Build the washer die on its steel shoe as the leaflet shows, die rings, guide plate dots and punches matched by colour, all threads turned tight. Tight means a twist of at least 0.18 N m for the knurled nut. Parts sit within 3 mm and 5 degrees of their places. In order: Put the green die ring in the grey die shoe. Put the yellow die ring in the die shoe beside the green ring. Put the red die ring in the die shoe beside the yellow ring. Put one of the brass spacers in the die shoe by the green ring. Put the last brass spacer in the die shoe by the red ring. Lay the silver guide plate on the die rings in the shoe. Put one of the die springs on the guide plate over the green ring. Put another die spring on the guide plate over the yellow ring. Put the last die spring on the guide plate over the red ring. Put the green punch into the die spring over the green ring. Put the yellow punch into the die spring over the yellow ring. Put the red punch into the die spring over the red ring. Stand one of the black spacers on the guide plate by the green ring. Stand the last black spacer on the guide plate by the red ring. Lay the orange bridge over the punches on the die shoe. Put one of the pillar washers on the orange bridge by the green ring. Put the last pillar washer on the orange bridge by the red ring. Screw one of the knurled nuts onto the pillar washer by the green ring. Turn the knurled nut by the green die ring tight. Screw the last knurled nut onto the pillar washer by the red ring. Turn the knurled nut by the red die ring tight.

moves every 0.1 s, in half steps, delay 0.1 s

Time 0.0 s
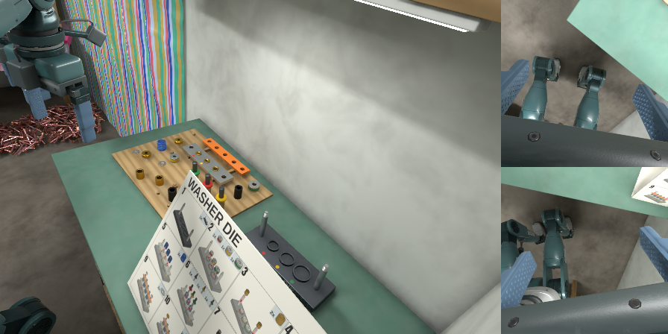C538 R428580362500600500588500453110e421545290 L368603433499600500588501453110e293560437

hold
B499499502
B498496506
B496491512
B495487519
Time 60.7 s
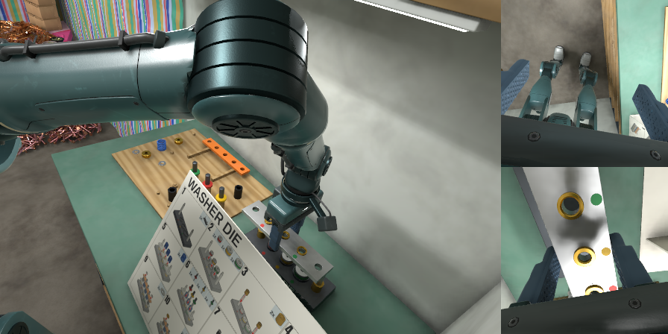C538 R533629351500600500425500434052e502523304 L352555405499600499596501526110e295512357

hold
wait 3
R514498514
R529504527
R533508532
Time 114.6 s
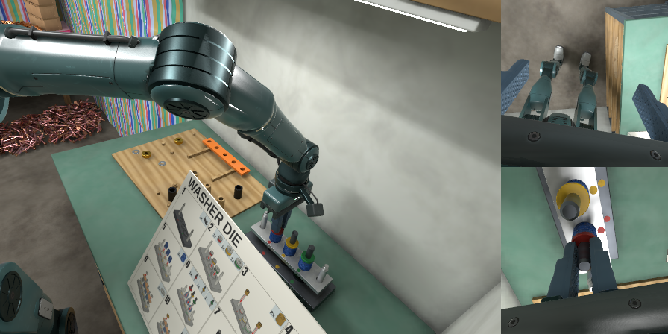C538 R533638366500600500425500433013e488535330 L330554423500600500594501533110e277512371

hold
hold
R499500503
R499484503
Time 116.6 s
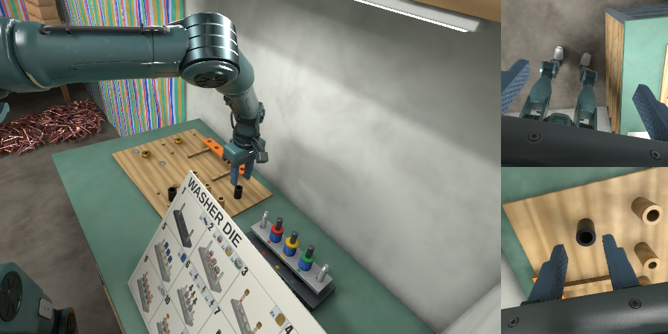C538 R510644411500600500425500434038e489538359 L330554423499600500594501533110e277512371

hold
R500500500
R500504500
R499526498
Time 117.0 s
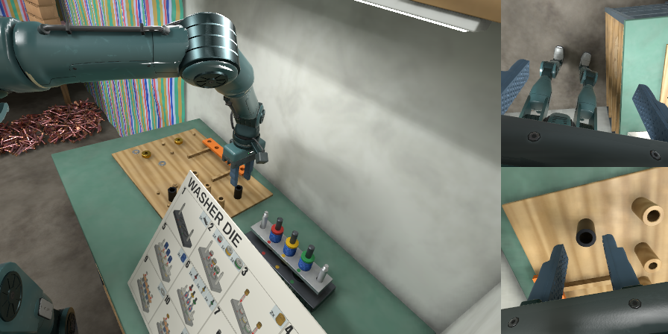C538 R510644411500600500425500434038e489538359 L330554423500600500594501533110e277512371

R497546499
R498548501
R500538500
R500522500
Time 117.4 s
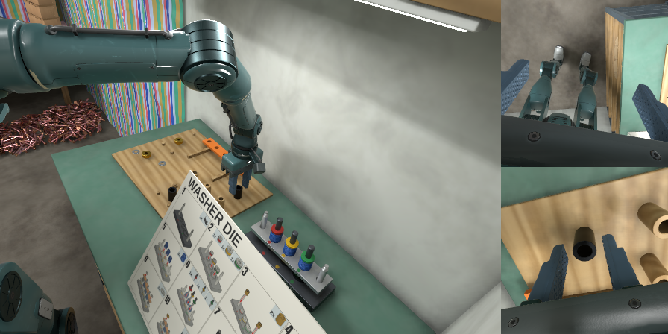C538 R509652411500600500425500434038e488542364 L330555423500600499594501533110e277512371

hold
hold
R500500500500500500476
R500500500
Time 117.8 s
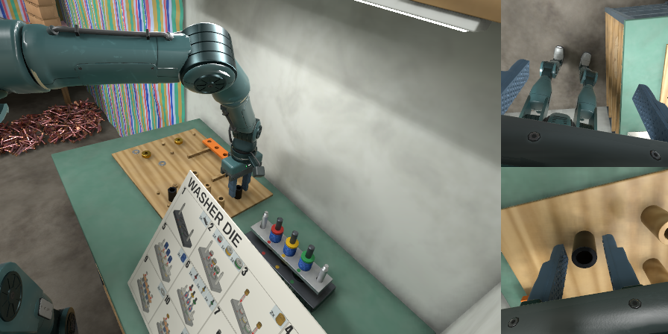C538 R509654411500600500425500434038e488543366 L330554423500600500594501533110e277512371

hold
hold
hold
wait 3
R500474500
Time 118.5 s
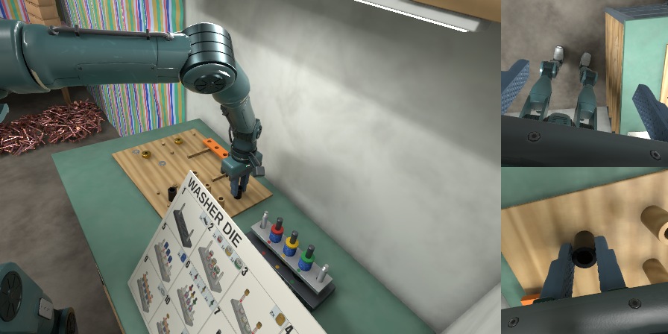C538 R509654411500600500425500434023e488543366 L330554423500600500594501533110e277512371

R503448497
R510424486e508464444
R516412473
R526412457
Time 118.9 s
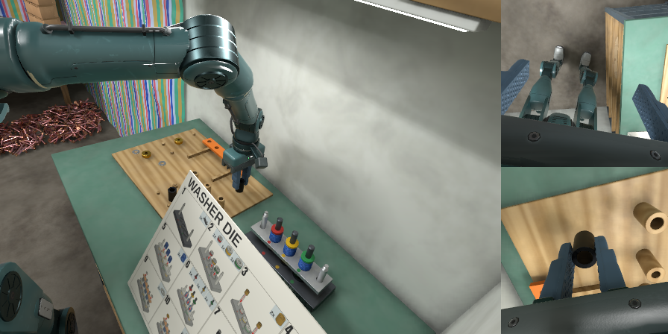C538 R510644410500600500425500433023e489538359 L330555423499600499594501533110e277512371

R536422443
R543436435
R547448427
R553462421e492484439
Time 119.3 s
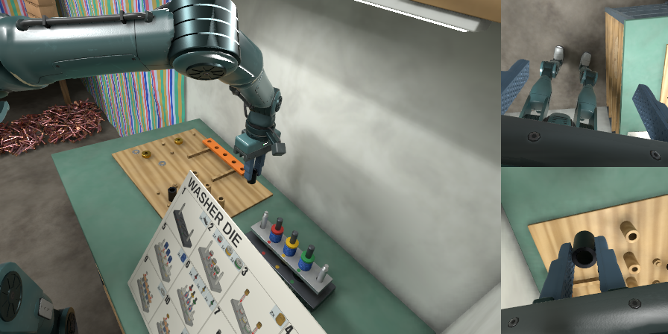C538 R518627399500600500425500434023e489529344 L330554423500600499594501533110e277512371

R556474416
R557486413
R557494413
R557498413
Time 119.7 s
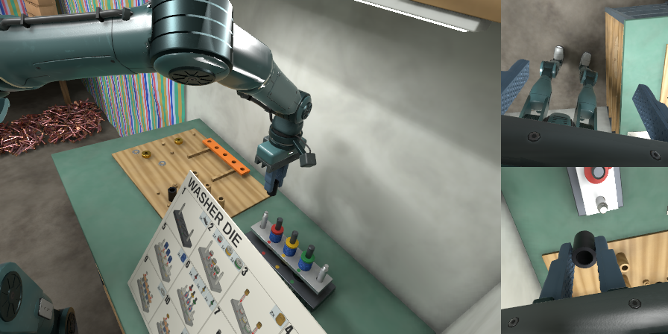C538 R529621381500600500425500433023e487526333 L330554423500600499594501533110e277512371

R557500413
R557502413
R559504412e499534473
R559506412
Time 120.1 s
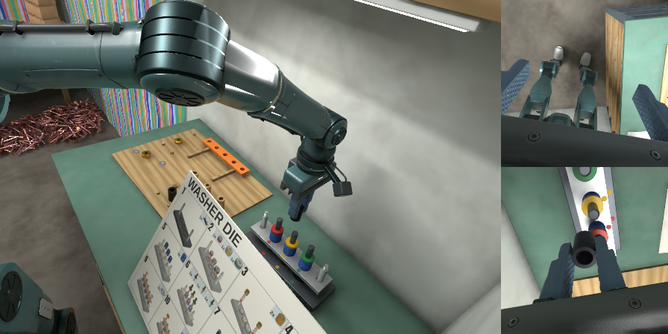C538 R540621364500600500425500433023e487530326 L330554423500600500594501533110e277512371

R556508416
R546510429
R535512448
R520508472
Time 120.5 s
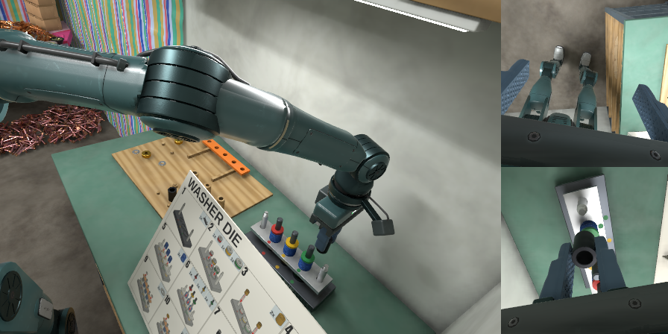C538 R554623344500600500425500434023e487539323 L330554423500600500594501533110e276512371

hold
hold
hold
R500518500
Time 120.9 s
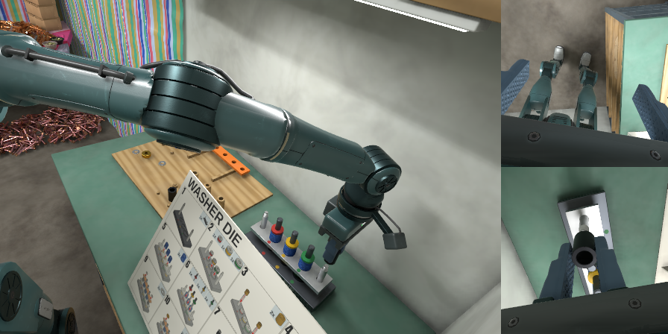C538 R556624340500600500425500433023e488542324 L330554423500600500594501533110e276512371

R500534500
R501536502
R501528502
R500524500
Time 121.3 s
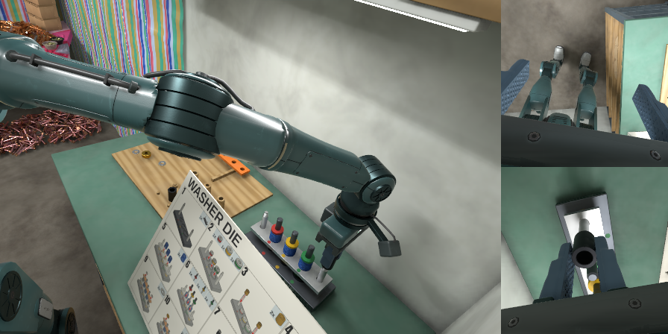C538 R556628340500600500425500433023e488546325 L330554423500600500594501533110e276512371

R499524498
R500534500
R500544500e498550507
R500544500e496554508
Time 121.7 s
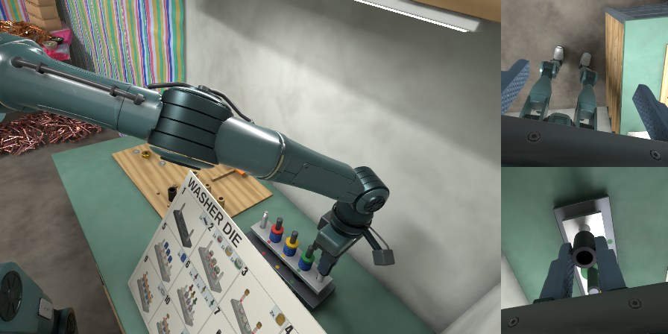C538 R556636340500600500425500433023e488551327 L330554423500600500594501533110e276512371

R499536498500502500500e497542510
R499520498
hold
hold
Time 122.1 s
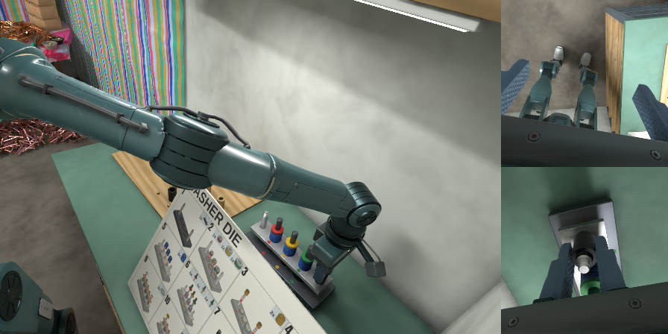C538 R556643340500600500425500434023e488560328 L330554423500600500594501533110e276512371

hold
R500504500500500500511
hold
hold
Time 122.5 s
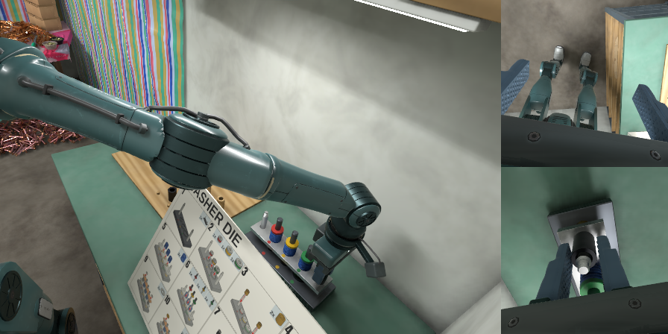C538 R556643340500600500425500434031e488560329 L330555423500600499594501533110e276512371

hold
R500482500
R499454503
R485440518
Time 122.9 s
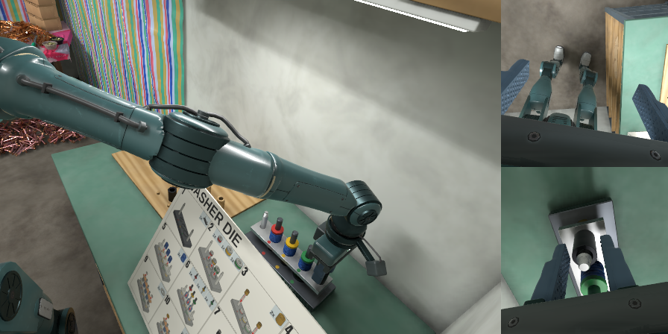C538 R556641340500600500425500434034e488559328 L330554423499600499594501533110e276512371

R460444545
R442456566
R432468574
R428480575500500500504
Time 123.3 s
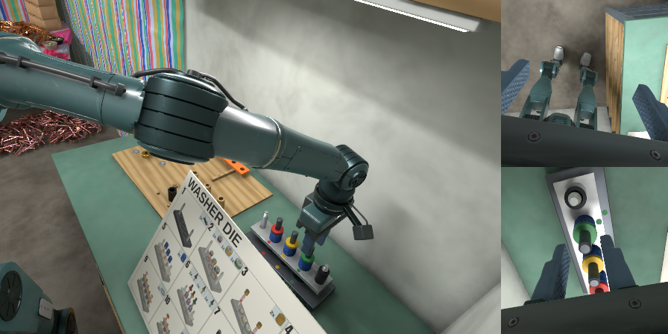C538 R547629351500600500425500434034e487544320 L330554423499600499594501533110e276512371

R426488574e495462498
R423494571e496472501
R420498569
R418500568
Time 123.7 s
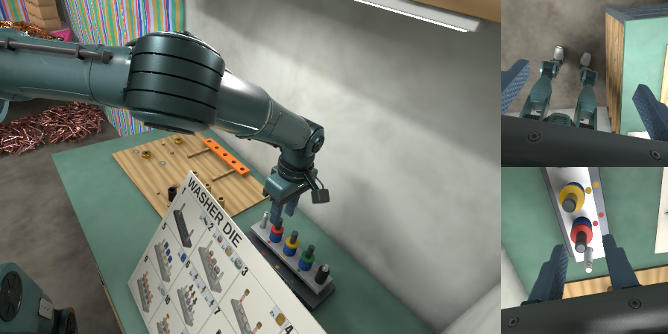C538 R531627366501600500425500434038e486534320 L330555423499600499594501533110e277512371

R416500564
R415500561e502484518
R412500558
R411500556
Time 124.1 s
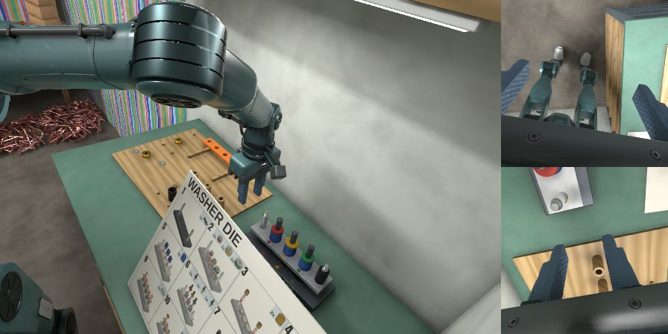C538 R512627380500600500425500434038e486529324 L330554423499600500594501533110e277512371

R410500552
R407504551e507496532
R408508546e509506533
R407514542e510512541
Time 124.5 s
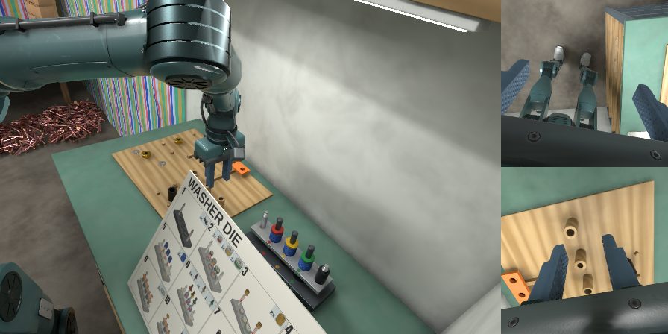C538 R492628391500600500425500434038e487527331 L330554423499600500594501533110e277512371

R406522540e510518549
R409532537
R414544532
R428554525
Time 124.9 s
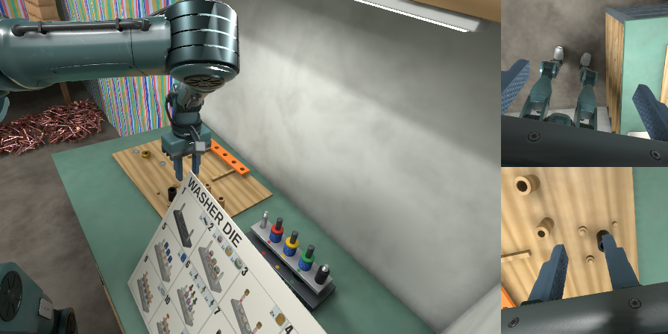C538 R472633400500600500425500434038e489530342 L330554423499600500594501533110e277512371

R453556516
R477544508
R492520503
hold
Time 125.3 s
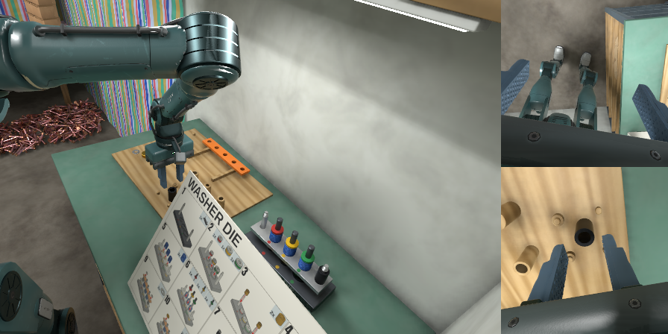C538 R463643402500600500425500434038e490537355 L330555423499600500594501533110e277512371

hold
hold
R500526500
R500548500
R500550500
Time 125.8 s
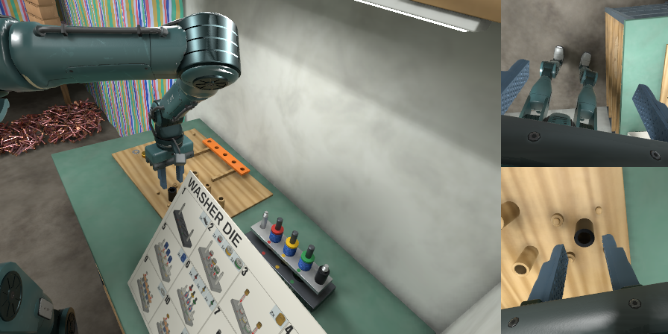C538 R463646403500600500425500434038e490538356 L330554423500600500594501533110e276512371

R500538500
R500522500
hold
hold
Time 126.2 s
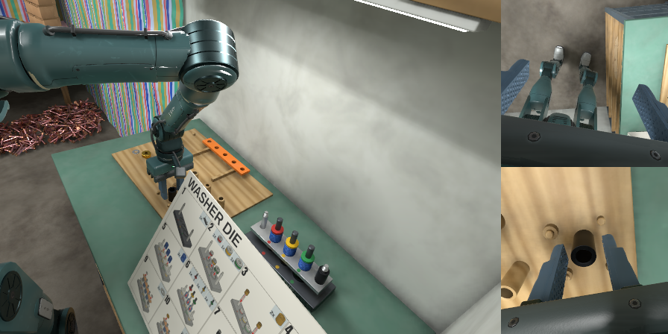C538 R463654403500600500425500434038e489541362 L330554423500600500594501533110e276512371

R500500500502500499476
hold
hold
hold
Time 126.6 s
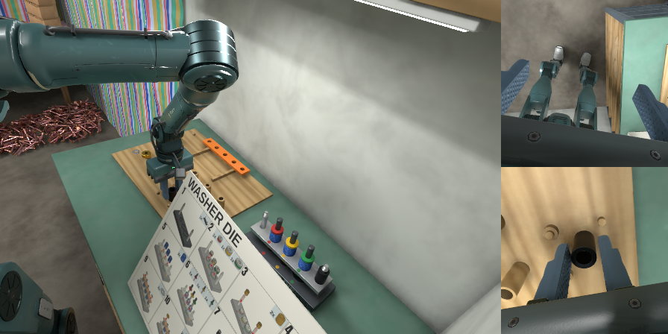C538 R463654402500600500425500434025e489541362 L330554423500600500594501533110e276512371

hold
hold
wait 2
R502472499
R506444498
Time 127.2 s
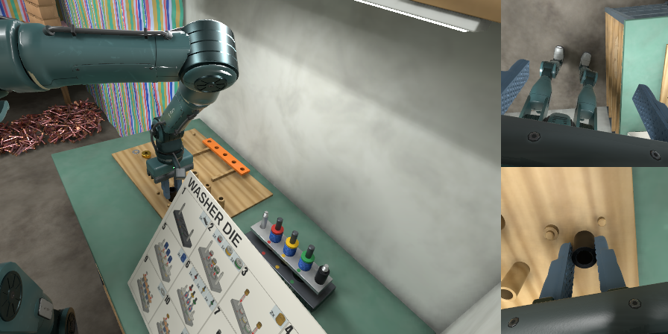C538 R463654402500600500425500434023e489541362 L330554423499600499594501533110e277512371

R518420492e507468432
R535410484
R554414473
R571428465498498501500
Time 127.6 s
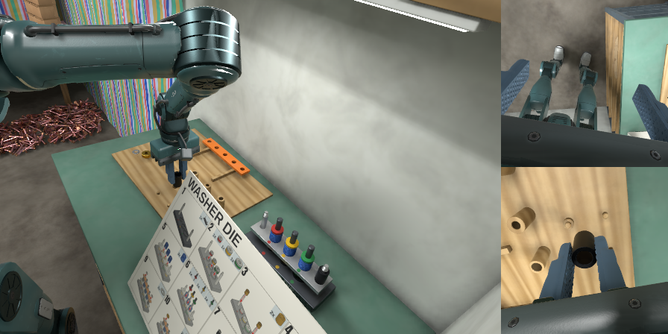C538 R467638401500600501425501434023e490534349 L330555423500600499594501533110e277512371

R584444463
R592460460e486476435
R597476456e488490445
R599486456e490496457
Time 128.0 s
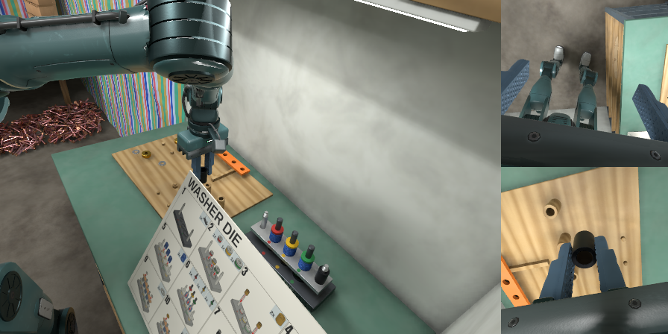C538 R487625392500600500425500434023e487526333 L330554423500600499594501533110e277512371

R599494456e493502468
R599498456e497508478
R601502455e498514482
R597500456e502522487
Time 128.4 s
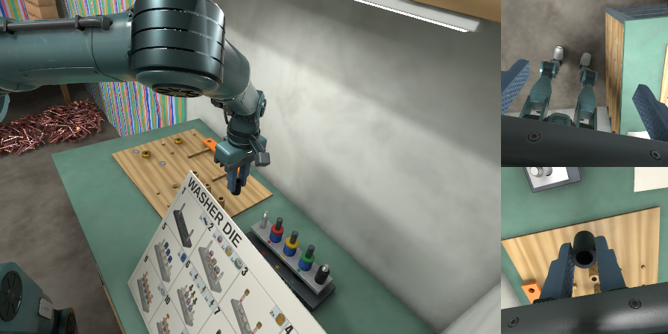C538 R506624384500600500425500434023e486526325 L330554423500600500594501533110e276512371

R585500463
R566500471
R537500483
hold
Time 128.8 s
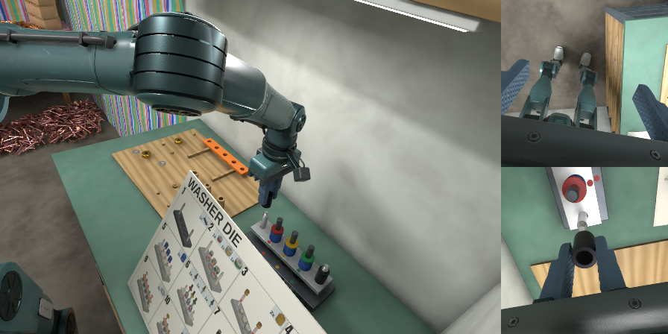C538 R526624375500600500425500433023e486531323 L330554423499600500594501533110e276512371

hold
hold
R498518501
R498534501
